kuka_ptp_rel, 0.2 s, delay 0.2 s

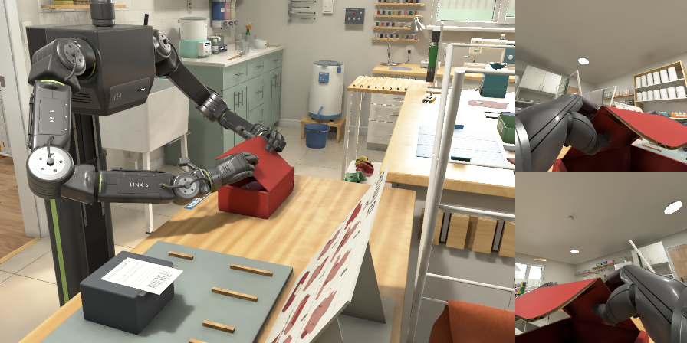R joints 25 44 -51 96 12 23 78, 522 -68 128, 20 93 -30, 73 6 68, 3, tips 12 32 103, 19 47 104, 6 48 103, -8 36 47, -18 35 43. L joints 24 40 -46 93 -7 25 95, 525 61 128, 15 -94 -31, -73 10 -68, 7, tips 12 -30 103, 20 -49 104, 6 -50 103, -8 -36 47, -18 -35 43. Torso joints 758. Base. Camera 943 -1160 535, -32 88 -34, 94 35 2

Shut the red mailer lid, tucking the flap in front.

R: GRIP(0.0)
R: SET_thumb({thumb_x 1.6, thumb_y -0.5, thumb_z 0.2})
R: SET_middle({middle_x 0.3, middle_y -1.0, middle_z -0.9})
L: GRIP(34.2)
L: SET_thumb({thumb_x 0.6, thumb_y 15.8, thumb_z 0.2})
L: SET_index({index_x 0.0, index_y -10.5, index_z 0.1})
L: SET_middle({middle_x 0.0, middle_y -9.4, middle_z 1.0})
L: SET_ring({ring_x 0.0, ring_y 2.9, ring_z 3.9})
L: SET_little({little_x -0.3, little_y 1.1, little_z 3.1})
